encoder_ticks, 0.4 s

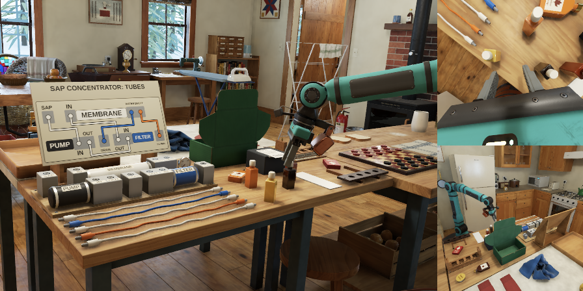R joints 42 -7 112 7 59 157, 507 -370 125, 28 -12 -95, -37 -93 1, 52. Base. Camera 1195 840 495, -34 -91 -24, -94 34 5
2524,1968,3320,2122,2716,3838,52,0,0,2048

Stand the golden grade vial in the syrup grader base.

2525,1994,3293,2185,2762,3573,52,0,0,2048
